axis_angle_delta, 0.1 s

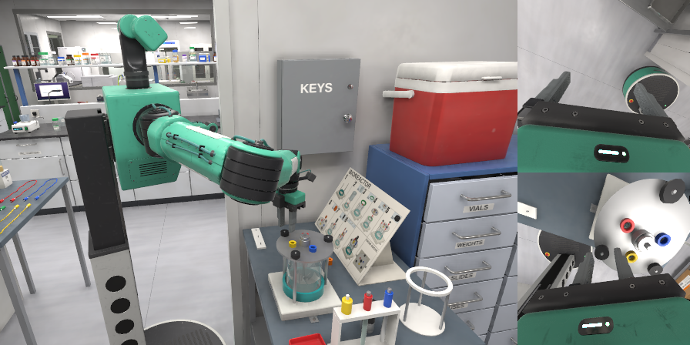R 392 -374 230, 0 -1 -100, 25 -97 1, 35. L 482 627 130, 0 0 -100, 0 -100 0, 110. Base. Camera -71 -1137 736, 41 84 -35, 90 -44 -2

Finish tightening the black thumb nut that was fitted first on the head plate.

right position: 1.8 -1.6 1.8; rotation: 0.00 0.01 1.00 9.0
left position: 0.0 0.0 0.0; rotation: 0.88 0.47 -0.01 0.1
base: 0.0 0.0 0.0
